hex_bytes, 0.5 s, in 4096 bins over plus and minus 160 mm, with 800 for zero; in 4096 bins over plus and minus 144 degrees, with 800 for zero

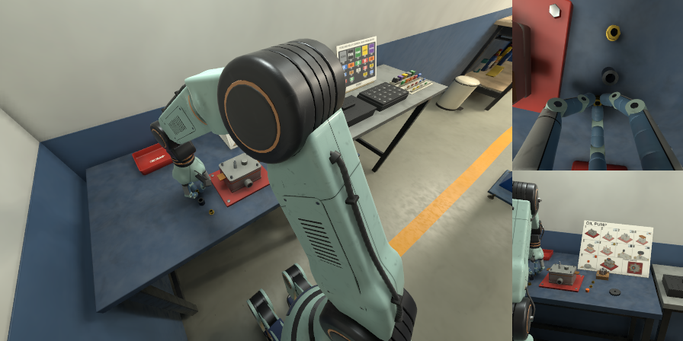R -205 534 370, 0 100 -1, -94 -1 -35, 8, tips 0 -12 146, 10 7 147, -10 6 146. Camera 554, 0 76 65, 100 0 0

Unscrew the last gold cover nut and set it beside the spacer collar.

7FD803851800800800FFF8007F38098128108177F3803808
